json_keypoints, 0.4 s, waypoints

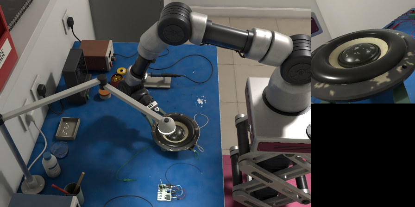R 420 125 59, -67 67 -33, 70 71 0, 87. Camera 392 915 1092, 8 -68 -73, -100 -8 -3
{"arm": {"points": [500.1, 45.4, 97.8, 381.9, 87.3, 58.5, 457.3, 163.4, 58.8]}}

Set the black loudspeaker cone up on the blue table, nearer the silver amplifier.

{"arm": {"points": [511.5, 77.4, 69.4, 404.6, 137.3, 33.8, 471.2, 193.2, 34.0]}}
